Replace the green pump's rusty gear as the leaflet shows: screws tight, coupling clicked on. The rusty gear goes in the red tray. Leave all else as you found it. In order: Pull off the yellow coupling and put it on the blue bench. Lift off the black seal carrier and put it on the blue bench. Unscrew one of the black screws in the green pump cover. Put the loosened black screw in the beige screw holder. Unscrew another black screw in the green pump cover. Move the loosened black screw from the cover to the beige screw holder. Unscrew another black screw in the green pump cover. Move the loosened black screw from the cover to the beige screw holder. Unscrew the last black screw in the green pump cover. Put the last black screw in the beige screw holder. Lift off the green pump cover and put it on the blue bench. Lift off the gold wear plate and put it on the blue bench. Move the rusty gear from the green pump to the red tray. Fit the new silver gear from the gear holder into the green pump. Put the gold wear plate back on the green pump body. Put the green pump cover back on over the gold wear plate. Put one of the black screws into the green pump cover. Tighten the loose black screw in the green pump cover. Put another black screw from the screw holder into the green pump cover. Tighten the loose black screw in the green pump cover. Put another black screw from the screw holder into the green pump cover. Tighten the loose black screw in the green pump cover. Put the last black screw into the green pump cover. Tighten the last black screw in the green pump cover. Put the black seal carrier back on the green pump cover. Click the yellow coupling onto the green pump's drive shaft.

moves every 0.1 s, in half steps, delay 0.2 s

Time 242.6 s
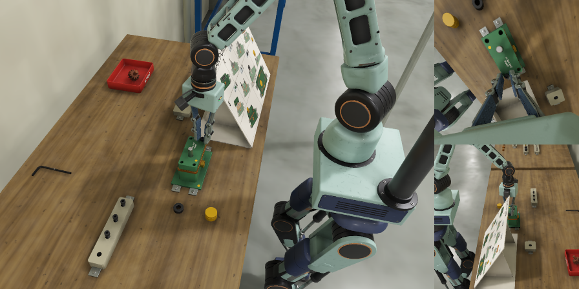C546 R499678434500600500410500544019e562547434

hold
hold
hold
R502500501500502500500
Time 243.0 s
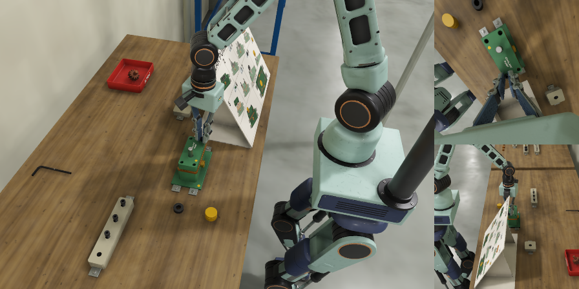C546 R498678434500600500410500544011e562547434

R502500501500536500500
R502500501500578500500
R502500501498600499500
R503500499498604499500
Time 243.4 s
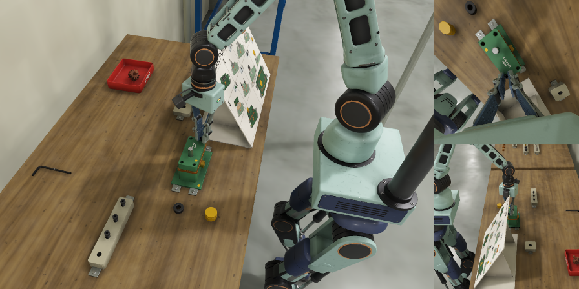C546 R498678434499600500426500567011e561546432

R503500499498606499500
R503500499500606500500
R503500499500604500500
R503500499498604499500e497500489
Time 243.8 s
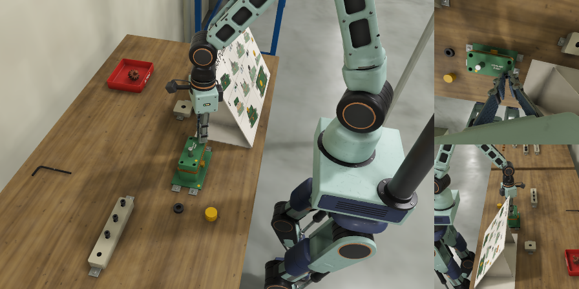C546 R498678434499600500507500600011e560546427

R503500499498604499500
R503502499498606499500
R503502499498608499500
R503502499498604499500
